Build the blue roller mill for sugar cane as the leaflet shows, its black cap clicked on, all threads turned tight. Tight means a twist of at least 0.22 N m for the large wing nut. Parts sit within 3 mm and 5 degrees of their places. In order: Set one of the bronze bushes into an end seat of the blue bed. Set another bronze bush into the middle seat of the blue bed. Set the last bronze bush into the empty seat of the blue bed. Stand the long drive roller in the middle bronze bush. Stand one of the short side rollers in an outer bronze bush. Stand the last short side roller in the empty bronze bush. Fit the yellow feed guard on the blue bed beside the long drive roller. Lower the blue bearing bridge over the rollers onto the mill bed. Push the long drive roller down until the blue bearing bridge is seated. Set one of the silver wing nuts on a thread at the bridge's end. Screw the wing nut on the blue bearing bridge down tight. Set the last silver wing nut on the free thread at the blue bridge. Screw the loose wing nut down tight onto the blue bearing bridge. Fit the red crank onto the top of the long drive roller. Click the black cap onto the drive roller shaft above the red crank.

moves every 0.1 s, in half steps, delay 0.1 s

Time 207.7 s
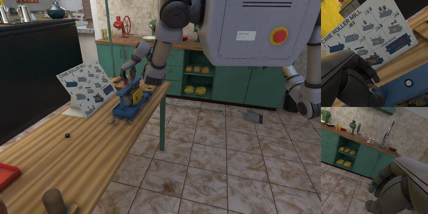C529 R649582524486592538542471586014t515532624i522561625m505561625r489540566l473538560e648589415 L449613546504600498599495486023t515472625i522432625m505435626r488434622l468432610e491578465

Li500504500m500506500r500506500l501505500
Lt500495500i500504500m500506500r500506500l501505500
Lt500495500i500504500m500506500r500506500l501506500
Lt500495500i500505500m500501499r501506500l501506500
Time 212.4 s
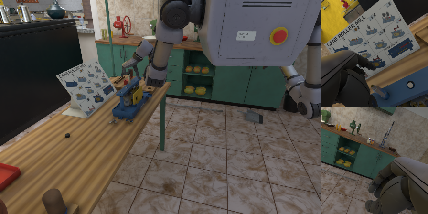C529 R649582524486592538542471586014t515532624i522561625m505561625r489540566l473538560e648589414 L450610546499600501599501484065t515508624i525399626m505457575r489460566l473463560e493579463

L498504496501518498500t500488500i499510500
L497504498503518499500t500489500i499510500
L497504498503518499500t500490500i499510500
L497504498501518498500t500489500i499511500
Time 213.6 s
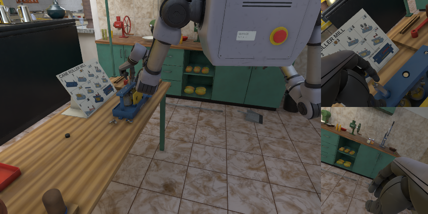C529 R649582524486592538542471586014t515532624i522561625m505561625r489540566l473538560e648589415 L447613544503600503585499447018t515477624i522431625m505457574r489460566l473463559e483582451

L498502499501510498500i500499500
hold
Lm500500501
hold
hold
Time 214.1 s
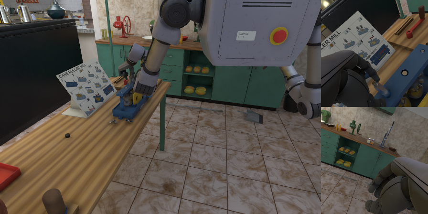C529 R649582524486592538542471586014t515532624i522561625m505561625r489540566l473538560e648589415 L447613544504600503583499444020t515478624i523429626m505457575r489460566l473463559e482582450

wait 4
L503504507498502503500
L505508510495504504500t500498500i500502500
Lt500494500i500506500
hold
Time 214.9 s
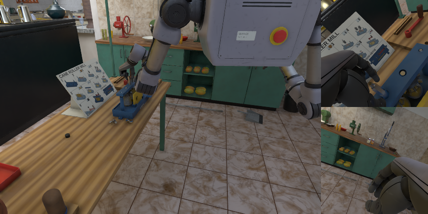C529 R649582524486592538542471586014t515532624i522561625m505561625r489540566l473538560e648589415 L448614545502600501582499442017t515476625i522431626m505457575r489460566l473463559e484582452

Lt500495500i500506500
Lt500495500i500506500
Lt500496500i500506500
Lt500496500i500506500
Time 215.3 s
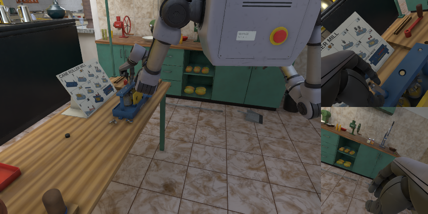C529 R649582524486592538542471586014t515532624i522561625m505561625r489540566l473538560e648589415 L448614545502600501582499442007t515470625i522439626m505457575r489460566l473463559e484582451

Lt500495500i500506500
Lt500495500i500506500
Lt500495500
Lt500493498i499509497m500500499
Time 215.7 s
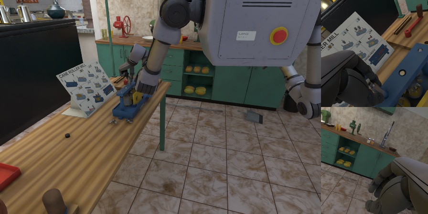C529 R649582524486592538542471586014t515532624i522561625m505561625r489540566l473538560e648589415 L448614545502600501582499443001t515466625i521443627m505457575r489460566l473463559e484582451

Lt502481493i498521490m500500497r500499498l500500498
Lt504470486i498531482r500500497
Lt505468484i497533480m500500497l500500497
Lt505467484i497534480m500500497r500500497
Lt506468485m500500497r500500497l500500498
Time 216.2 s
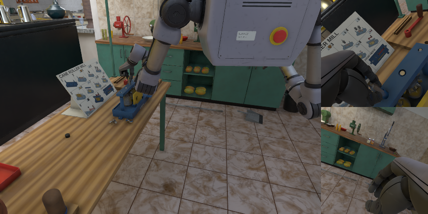C529 R649582524486592538542471586014t515532624i522561625m505561625r489540566l473538560e648589415 L448614545502600501582499443000t513464624i521445626m505457571r489460563l473463557e484582451

Lm500500497l500500498
Lm500500497r500500497l500500498
hold
L500498500500502500500t507468485m500500497r500499497l500499498
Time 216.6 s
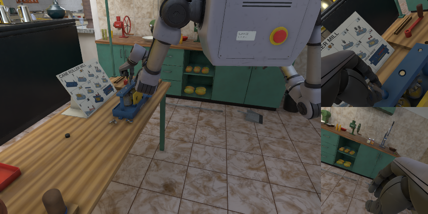C529 R649582524486592538542471586014t515532624i522561625m505561625r489540566l473538560e648589415 L448614545502600501582499443000t513464624i521445626m505457567r489460560l473463555e484582451

hold
Lm500500497r500499498l500499498
hold
hold
Lt508468485m500499499r500499499l500499499
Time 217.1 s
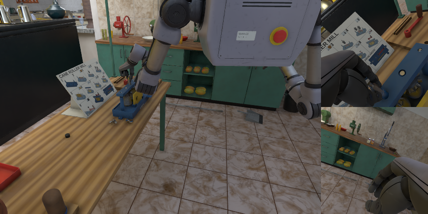C529 R649582524486592538542471586014t515532624i522561625m505561625r489540566l473538560e648589415 L448614545502600501582499442000t514464624i521445626m505456563r488458556l473461552e484582451

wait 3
L501494498
L501492498
L500490500
L501488503502500501500
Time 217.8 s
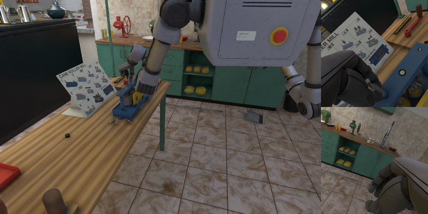C529 R649582523486592538542471586014t515532624i522561625m505561625r489540566l473538560e648589415 L448614545502600501582499442000t514464624i521444626m505456563r488458556l472461551e484582451

L501484503501500503500
L502482501502500504500
L502480501502500504500
L499480502502500504500i497535479m500499500r500499500l500499499
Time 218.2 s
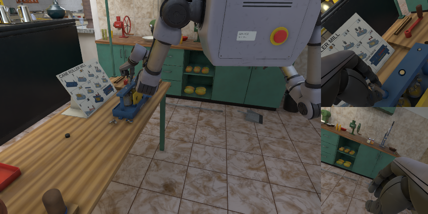C529 R649582523486592538542471586014t515532624i522561625m505561625r489540566l473538560e648589415 L449613544500600502582501442000t513464624i521444626m505456563r488458556l472461551e484583451

L501480503502500504500
L502484501502500504500
L502484501502500504500
L502486501502500504500t509469485
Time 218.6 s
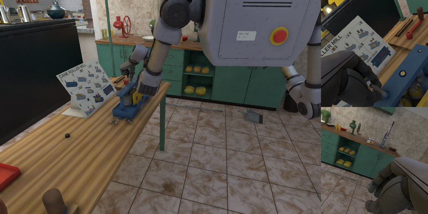C529 R649582523486592538542471586014t515532624i522561625m505561625r489540566l473538560e648589415 L449612544497600503582504443000t513463624i521444626m505455563r488457556l472460550e485583450

L502486501502500504500
hold
hold
hold
